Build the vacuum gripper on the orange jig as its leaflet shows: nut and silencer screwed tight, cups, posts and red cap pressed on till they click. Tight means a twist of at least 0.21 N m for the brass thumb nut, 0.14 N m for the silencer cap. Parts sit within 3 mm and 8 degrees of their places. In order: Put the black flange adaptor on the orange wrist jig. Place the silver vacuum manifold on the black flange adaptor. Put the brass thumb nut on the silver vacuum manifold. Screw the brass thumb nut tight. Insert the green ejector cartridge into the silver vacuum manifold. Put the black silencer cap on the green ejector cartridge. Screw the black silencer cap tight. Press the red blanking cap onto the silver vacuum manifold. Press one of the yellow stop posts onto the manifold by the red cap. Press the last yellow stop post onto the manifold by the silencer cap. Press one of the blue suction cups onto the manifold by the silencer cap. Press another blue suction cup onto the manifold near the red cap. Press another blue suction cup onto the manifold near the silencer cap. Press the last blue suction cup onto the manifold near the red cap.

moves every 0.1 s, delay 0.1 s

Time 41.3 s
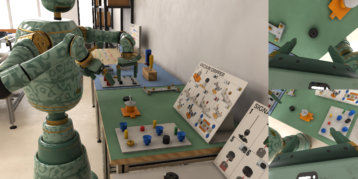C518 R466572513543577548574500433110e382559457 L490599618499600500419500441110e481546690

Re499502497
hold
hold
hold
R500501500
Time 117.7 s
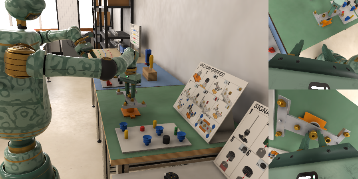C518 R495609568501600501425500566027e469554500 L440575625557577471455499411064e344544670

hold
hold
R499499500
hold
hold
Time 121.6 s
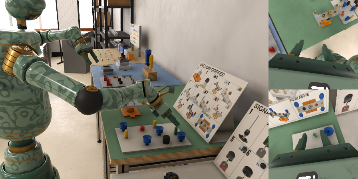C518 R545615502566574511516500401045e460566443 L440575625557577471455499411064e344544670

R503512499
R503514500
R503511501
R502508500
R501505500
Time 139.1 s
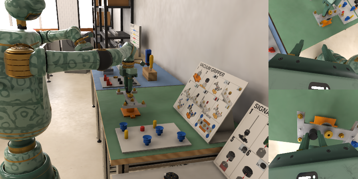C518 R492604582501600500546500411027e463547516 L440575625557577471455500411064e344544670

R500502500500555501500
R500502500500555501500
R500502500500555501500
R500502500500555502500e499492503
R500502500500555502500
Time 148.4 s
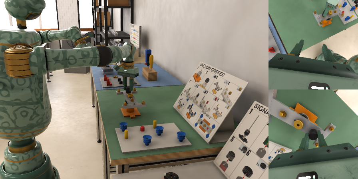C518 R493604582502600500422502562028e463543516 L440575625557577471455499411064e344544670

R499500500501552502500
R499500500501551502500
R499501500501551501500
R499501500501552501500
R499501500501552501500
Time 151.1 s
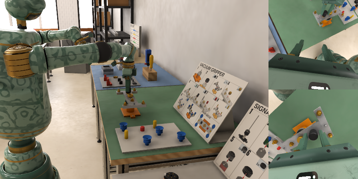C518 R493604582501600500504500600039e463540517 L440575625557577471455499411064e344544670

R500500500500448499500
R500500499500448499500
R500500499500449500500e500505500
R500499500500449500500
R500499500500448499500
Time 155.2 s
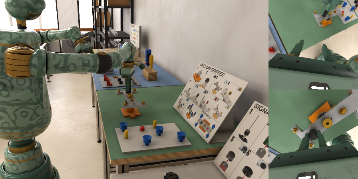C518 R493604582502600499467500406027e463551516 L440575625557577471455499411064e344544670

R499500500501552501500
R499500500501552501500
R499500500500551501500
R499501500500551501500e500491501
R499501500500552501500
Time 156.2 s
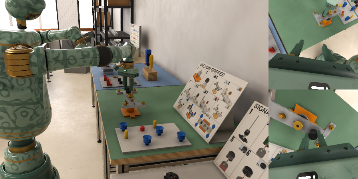C518 R493604582502600499433502574027e463543516 L440575625557577471455499411064e344544670

R499501500501552501500e500492501
R499501500501552501500
R499501500501552501500
R499501500501551501500
R499501500501551501500e499491501
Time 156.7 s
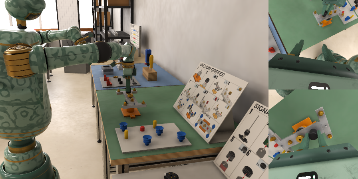C518 R493604582502600499515501599027e463540517 L440575625557577471455499411064e344544670

R499501500501551501500
R499501500501549500500
R499501500501532500500
hold
hold
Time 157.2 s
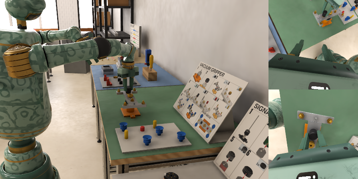C518 R493604582501600500585499552027e462535518 L440575625557577471455499411064e344544670

R499501500500500500500
hold
hold
R500500500500500500500
hold
hold
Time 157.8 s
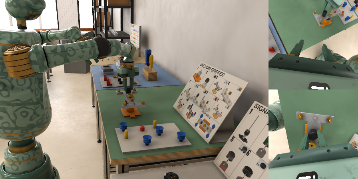C518 R493604582501600500586499551027e462536518 L440575625557577471455499411064e344544670

hold
R500500500500500500500
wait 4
R500500500500500500514
R499501500501499500512
hold
R499500499500499500500
R500499499500488500500
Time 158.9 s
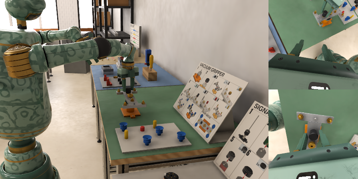C518 R493605582501600500586499552039e462536518 L440575625557577471455499411064e344544670

R500499500500467500500
R500500500500453500500
R500500499500449499500
R500500499500449499500
R499499500500448500500e500505500
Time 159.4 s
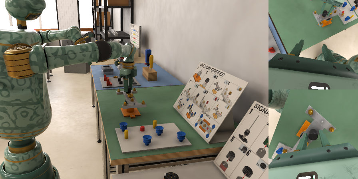C518 R493605582501600500531500595039e463540517 L440575625557577471455499411064e344544670

R499499500500448500500
R500499500500449499500
R500500499500449499500
R500500499500449500500
R500499500500448500500
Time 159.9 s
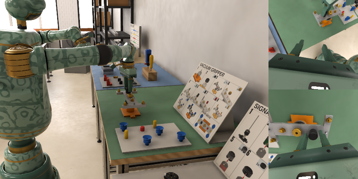C518 R493605582501600500446501584039e463543516 L440575625557577471455499411064e344544670

R500500500500448499500
R500500500500448499500e500504500
R500500499500448499500
R500499500500449499500
R500499500500449499500
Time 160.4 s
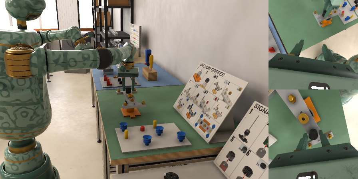C518 R493605582502600500400502501039e463547516 L440575625557577471455499411064e344544670

R499500500500449500500
R499500499500448500500
R500499500500448499500
R500499500500449499500
R500500500500449499500e499503500
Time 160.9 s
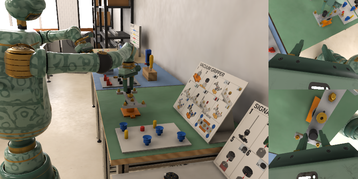C518 R493605582502600500444501417039e463551516 L440575625557577471455499411064e344544670

R500500499500448499500
R500499499500449499500
R499500500500448499500
R499500500500448499500
R500500500500448500500
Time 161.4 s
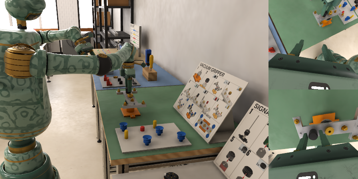C518 R493605582502600500537499407039e462554516 L440575625557577471455499411064e344544670

R500499500500448500500
R499499500500449499500
R500499499500460499500
R500500500500481500500
R499500500
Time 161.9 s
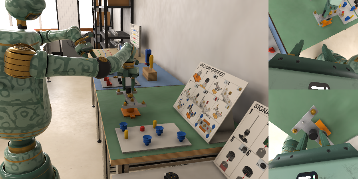C518 R493605582502600500597498476039e461557517 L440575625557577471455499411064e344544670

hold
hold
R500500499500500500461
hold
hold
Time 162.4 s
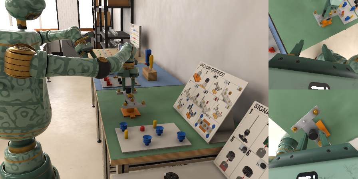C518 R493605582501600500597499477028e461557517 L440575625557577471455499411064e344544670

hold
R500500500500511500500e502495499
R500500500500531500500
R500500500500544500500
R500500500500547501500
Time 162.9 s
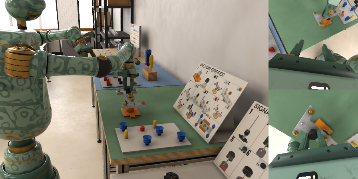C518 R493605582502600500586498449028e462556516 L440575625557577471455499411064e344544670

R500500500500548501500
R500500500500548501500
R500500500501548501500
R500500500501548501500
R500500500501544501500
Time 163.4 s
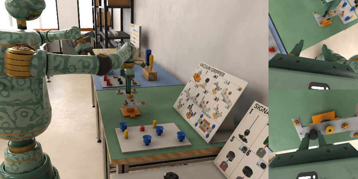C518 R493605582502600499503499400028e463553516 L440575625557577471455499411064e344544670

R500500500501537501500
R500500500501531501500
R500500500501530500500e502493498
R500500500501529500500
R500500500501529500500
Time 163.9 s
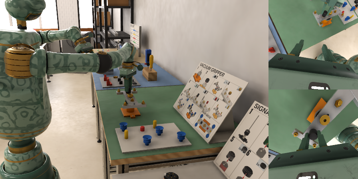C518 R493605582502600499444500417028e463550516 L440575625557577471455499411064e344544670

R500500500501529500500
R500500500501530500500
R500500500501529500500
R500500500501529500500
R500500500500529500500
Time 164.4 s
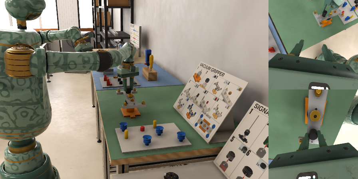C518 R493605582502600499411501454028e463549516 L440575625557577471455499411064e344544670

R500500500500530501500
R500500500500500500500
hold
hold
hold
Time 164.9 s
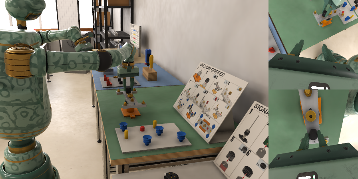C518 R493605582502600499405501470028e463549516 L440575625557577471455499411064e344544670

hold
R500500500500500500500
R500500500500504500500
R500500500500509500500
R500500500500508500500
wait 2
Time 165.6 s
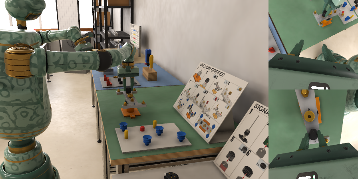C518 R493605582502600499403502478028e463548516 L440575625557577471455499411064e344544670

R500500500500501500517
hold
hold
R499499499
hold
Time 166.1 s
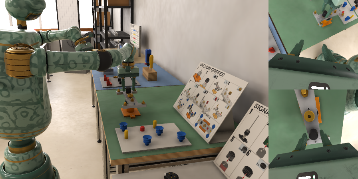C518 R493605582502600499402502479045e463548516 L440575625557577471455499411064e344544670

hold
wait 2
R500486500500499500497
R500471499500498499500
R501461496502490497500
R502460491503481495500
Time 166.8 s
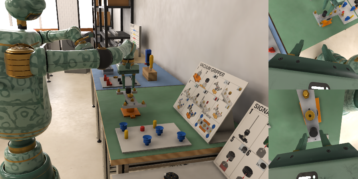C518 R493599582502600499403502478042e464545516 L440575625557577471455499411064e344544670

R505473477503475492500
R508489463502472490500
R510501457502471489500e516509442
R509508456501470489500
R508513457500470488500
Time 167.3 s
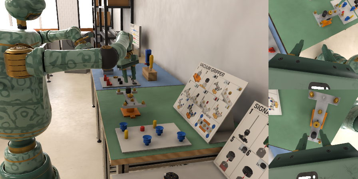C518 R496588566518598509428520433042e472544487 L440575625557577471455499411064e344544670

R509515458499471487500
R509516459497472487500
R509516459496472486500
R509517459496472485500
R508517459495473485500
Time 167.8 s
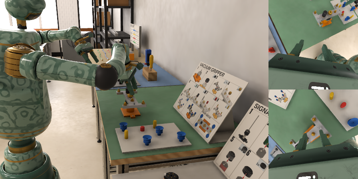C518 R500596546532593518475527407042e471554465 L440575625557577471455499411064e344544670

R508517460494474484500
R508517461493474483500
R508518461492475483500
R507518462492476484500
R506518466493481486500
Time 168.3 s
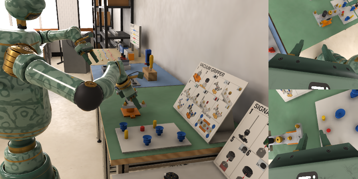C518 R505607522549583528534511407042e456562435 L440575625557577471455499411064e344544670

R505517472495487490500
R503518483497492494500
R501516493
R500510498
hold
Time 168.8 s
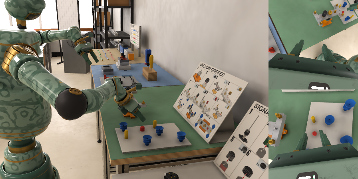C518 R507616511554578531551499414042e450564427 L440575625557577471455499411064e344544670

hold
hold
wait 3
R502507502
R504514504
R505518504501500500500
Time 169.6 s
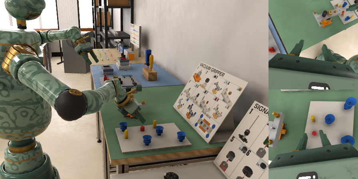C518 R507618512554578531551500414042e450565429 L440575625557577471455500411064e344544670

R505518503
R504516502
R503513502
R502509501
R501505501
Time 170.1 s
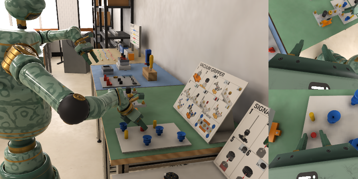C518 R510627513554578532551500414042e451569431 L440575625557577471455499411064e344544670

hold
R500501500
hold
hold
R500499499500501500460
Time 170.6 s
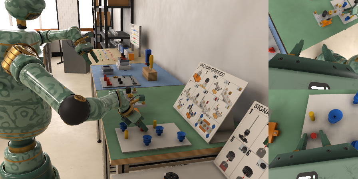C518 R510628514554578532551500414042e451570432 L440575625557577471455499411064e344544670

R500499499500501500460
R499499500500500500460
hold
hold
hold
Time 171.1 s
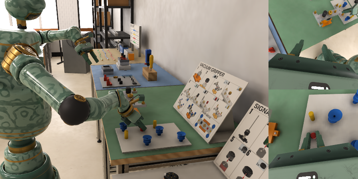C518 R510628514554578532550500414019e451570432 L440575625557577471455499411064e344544670

hold
R500500500
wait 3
R500492500
R500483500
R499474500500499500500
R498468503500497500500
R495466513499493500500
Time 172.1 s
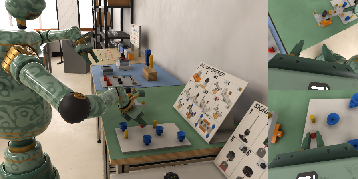C518 R510620514554578532551500414019e452565430 L440575625557577471455499411064e344544670

R491468524499490501500
R487472532499488501500
R485475536500487500500
R484477538500487500500
R484479538500487500500
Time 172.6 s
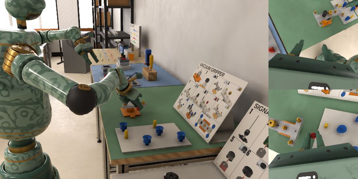C518 R504604529546579541568500426019e459562438 L440575625557577471455499411064e344544670

R484482538500487499500
R484484537501488499500
R486488532501491500500
R488494527501493500500
R493504516
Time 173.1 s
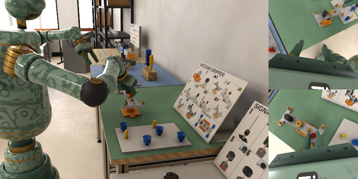C518 R497596547537579550581499441019e464561449 L440575625557577471455499411064e344544670

R497510505
R499508500500499500500
R500503499
hold
hold
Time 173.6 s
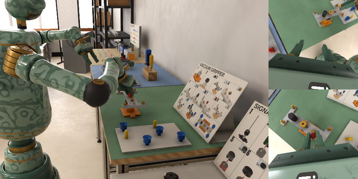C518 R495599551535578551583499445019e465563452 L440575625557577471455499411064e344544670

hold
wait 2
R504503507500501500500
R508507514
R507509513
R504509508501500499500
